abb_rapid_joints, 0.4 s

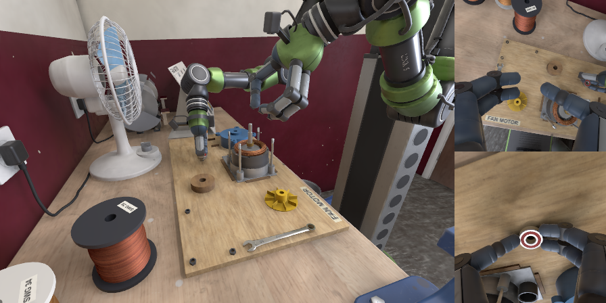R joints -13 25 71 36 -79 113, 619 -28 14, 0 0 -100, -21 -98 0, 25, tips 0 -22 129, 12 19 130, -12 20 131. L joints 14 5 127 49 -97 94, 557 233 219, 57 -2 -82, 11 -99 10, 26, tips 0 22 129, 12 -21 131, -12 -21 131. Torso joints 703. Base. Camera 721 562 322, -27 -86 -44, -95 32 -3
T_ROB_R: MoveAbsJ [-13.3,24.9,70.9,36.3,-78.7,113.4], vmax, fine, tool0;
T_ROB_R: g_MoveTo 24.5;
T_ROB_R: Set_thumb [0.0,-21.7,128.8];
T_ROB_R: Set_index [11.5,19.4,130.1];
T_ROB_R: Set_middle [-11.5,20.5,130.6];
T_ROB_L: MoveAbsJ [14.0,4.9,127.2,49.3,-97.3,93.6], vmax, fine, tool0;
T_ROB_L: g_MoveTo 25.6;
T_ROB_L: Set_thumb [0.0,22.1,129.2];
T_ROB_L: Set_index [11.5,-20.5,130.8];
T_ROB_L: Set_middle [-11.5,-20.8,131.1];
Set_torso [703.3];
Set_base [0.0,0.0,0.0];

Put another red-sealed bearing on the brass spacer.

T_ROB_R: MoveAbsJ [-14.5,24.9,83.0,35.1,-87.8,121.4], vmax, fine, tool0;
T_ROB_R: g_MoveTo 10.0;
T_ROB_R: Set_thumb [0.0,-17.8,127.5];
T_ROB_R: Set_index [11.5,17.0,128.9];
T_ROB_R: Set_middle [-11.5,16.8,129.2];
T_ROB_L: MoveAbsJ [14.1,4.8,127.3,49.3,-97.3,93.6], vmax, fine, tool0;
T_ROB_L: g_MoveTo 25.4;
T_ROB_L: Set_thumb [0.0,21.5,129.1];
T_ROB_L: Set_index [11.5,-20.6,130.9];
T_ROB_L: Set_middle [-11.5,-20.9,131.1];
